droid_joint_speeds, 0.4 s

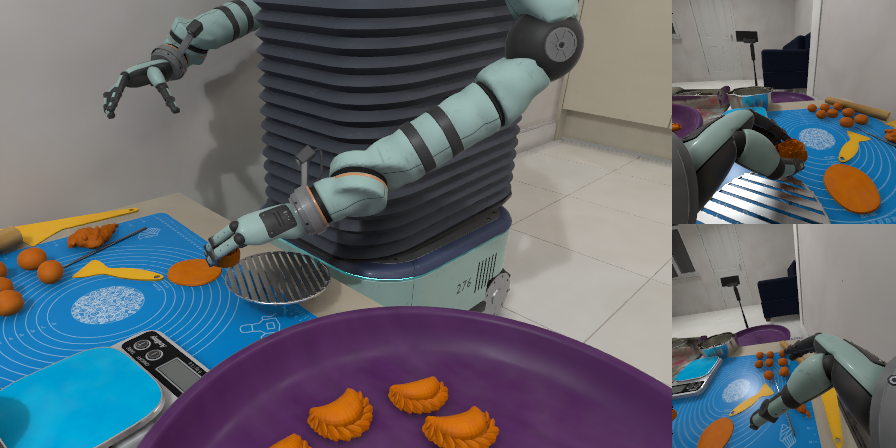R joints -13 18 -2 116 75 -22 8, 386 -211 216, 34 73 -59, 92 -38 5, 81, tips 13 -10 103, 18 89 104, 3 90 105. L joints 14 19 -30 80 37 6 24, 432 84 84, 23 -70 -68, -97 -17 -15, 24, tips 15 -22 105, 18 -60 106, 4 -58 106. Torso joints 23. Camera 778 647 424, -64 -65 -42, -72 69 3

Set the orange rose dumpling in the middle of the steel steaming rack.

[0.00, 0.00, 0.00, 0.00, 0.00, 0.00, 0.00, 0.00, 0.000, 0.000, 0.000, 0.000, 0.000, 0.000, 0.000, 0.000, 0.000, -0.13, 0.33, -0.26, -0.03, -0.09, 0.45, 0.09, 0.72, 0.000, 0.000, 0.000, 0.000, 0.000, 0.000, 0.000, 0.000, 0.000, 0.000]
